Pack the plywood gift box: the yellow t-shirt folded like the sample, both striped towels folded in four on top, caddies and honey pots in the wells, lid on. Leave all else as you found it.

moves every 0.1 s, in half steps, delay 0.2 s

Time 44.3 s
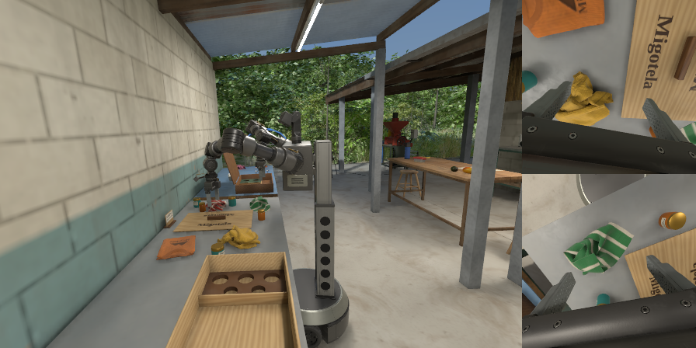C511 R499595681500600500482500402110e487504739 L429604581500600500518500598110e467517536

hold
B500500504
B500500513
B500500527
L502500496 B500500541
B500500553
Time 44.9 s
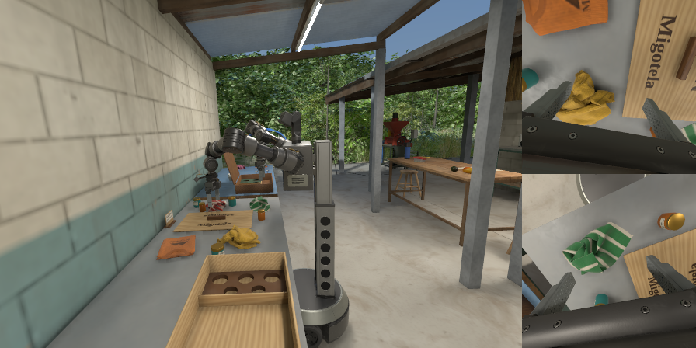C511 R498595679500600499486499401110e484505736 L432604576500600500514500599110e471517532

B500500562
R500500498 L500500496 B500500570
B500500575
B500500577
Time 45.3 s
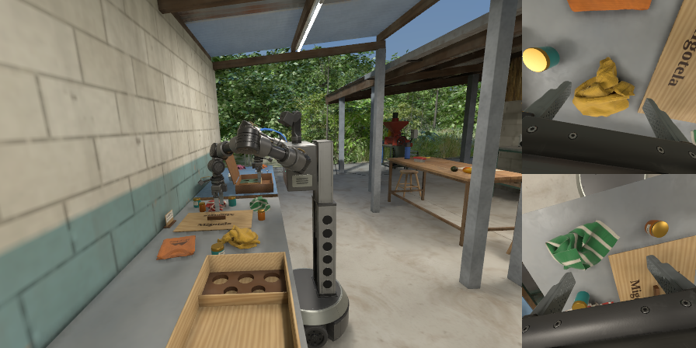C511 R494595668500600500500500400110e473505725 L443604556500600500500500600110e485517521

B500500578
R502498498 B500500575
B500500570
B500500562
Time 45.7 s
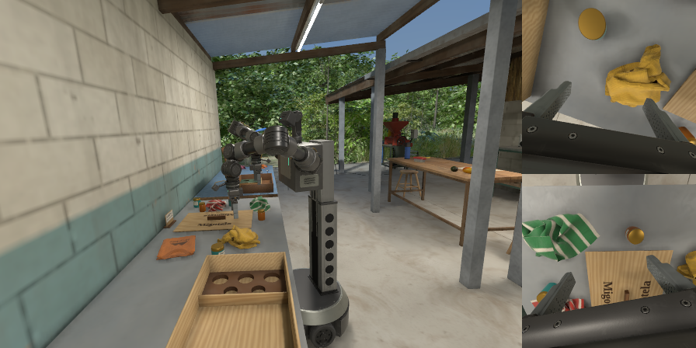C511 R490595650500600500523500403110e458505701 L467604530500600500477500597110e515517505

R500500502 B500500552
L500498504 B500500541
B500500529
R498500504 L498498504 B500500515
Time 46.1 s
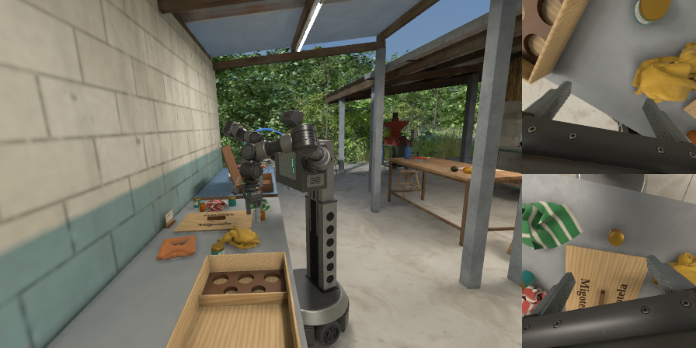C511 R491595635500600500540500409110e448504676 L490604513500600500460500591110e546517497

L496500504
hold
L498500502
hold
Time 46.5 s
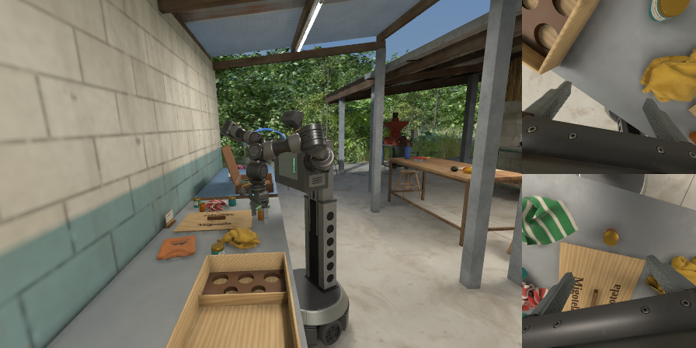C511 R491595634500600500543500410110e447505673 L493604511500600500457500590110e550517496

R502500500
R502500500
hold
hold
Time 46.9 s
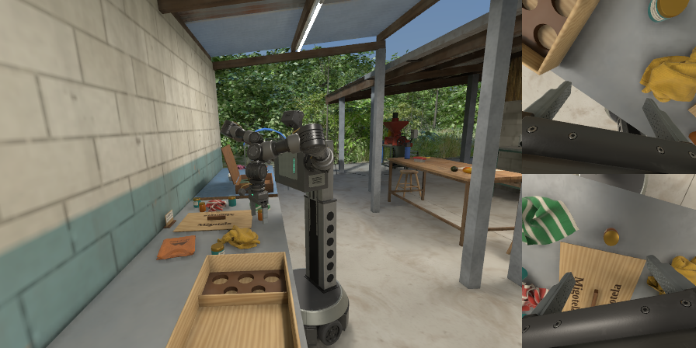C511 R491595634500600500543500410110e447505673 L493604511500600500457500590110e550517496

R494502503500508500500 L499500506500504500500
R487504505500516500500 L497500514500508500500
R477506506500526500500 L496500522500514500500
R471508507500532500500 L493500529500518500500
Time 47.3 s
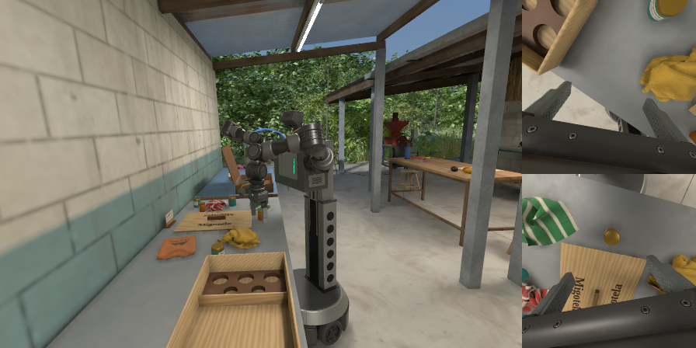C511 R490595634500600500538500408110e447505674 L493604512500600500459500591110e549517497

R467508509500536500500 L493500531500520500500
R467508511500536500500 L493500531500520500500
R467508511500538500500 L493500531500520500500
R467508511500538500500 L493500533500520500500
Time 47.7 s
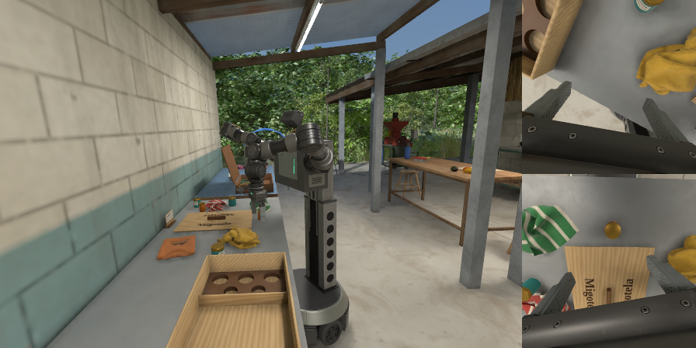C511 R484597636501600500517500401110e444508679 L491604518500600500471500596110e547517498

R467508509500538500500e494506526 L493500533500518500500
R467508509500538502500e500494524 L493500531500520500500
R467510509500536502500e504486524 L493500531500520500500
R469508509500536502500e502492524 L493500531500520500500
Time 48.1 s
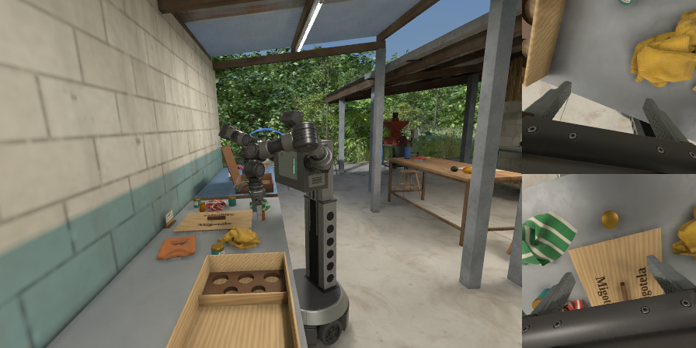C511 R477598637501600500491500400110e442509684 L490604524500600500484500599110e543516500

R469508509500538500500e496502524 L493500531500520500500
R467508509500538500500e494508524 L493500531500520500500
R467510509500536500500 L493500531500518500500
R467510509500536500500 L493500531502518500500
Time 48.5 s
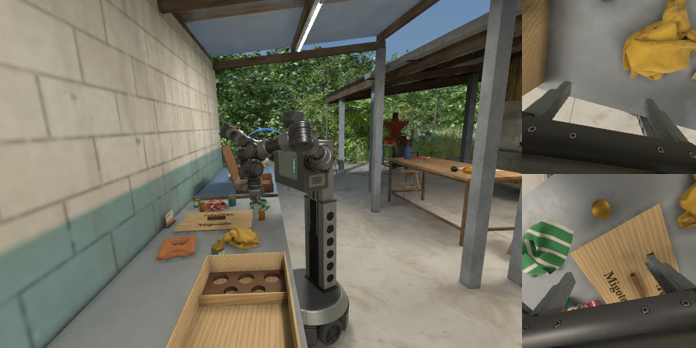C511 R471600639500600500467500406110e442509689 L489604530500600500497500600110e539515502

R469508509500536500500 L493500531502520500500
R467508509500538500500 L493500531500520500500
R467508509500538502500 L493500533500520500500e478490518
R467508511500538502500 L493500533500520500500e480488518
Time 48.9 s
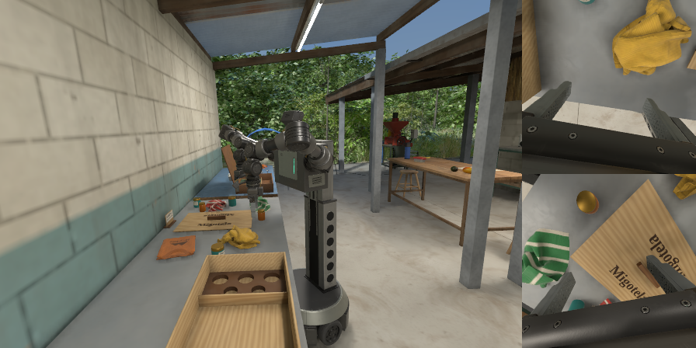C511 R465602641501600500444500417110e440511693 L487605536500600500510500599110e536514505

R467508511500538500500 L493500531500520500500
R467508509500536500500 L493500531500520500500
R467508509500536500500 L493500531500520500500
R467508509500538500500 L493502531500520500500
